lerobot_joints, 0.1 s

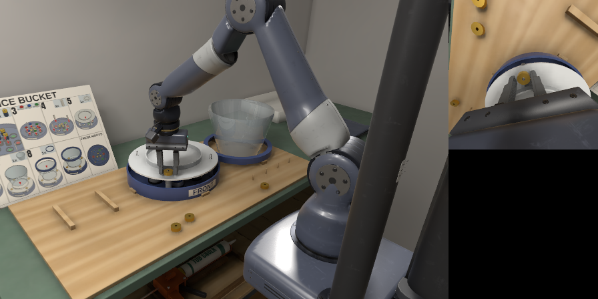R joints -11 43 84 0 53 -123, 527 94 98, 0 -1 -100, 71 70 -1, 31. Torso joints 549. Base. Camera -206 607 583, 64 -64 -42, -69 -72 4
{"j1.pos": -11.5, "j2.pos": 43.2, "j3.pos": 84.2, "j4.pos": -0.4, "j5.pos": 52.9, "j6.pos": -123.1, "grip.pos": 28, "t1.pos": 548.8, "forward.pos": 0.0, "left.pos": 0.0, "turn_left.pos": 0.0}

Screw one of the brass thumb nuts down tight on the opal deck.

{"j1.pos": -11.6, "j2.pos": 43.1, "j3.pos": 84.4, "j4.pos": -0.6, "j5.pos": 52.7, "j6.pos": -148.6, "grip.pos": 28, "t1.pos": 548.8, "forward.pos": -0.1, "left.pos": 0.0, "turn_left.pos": 0.0}
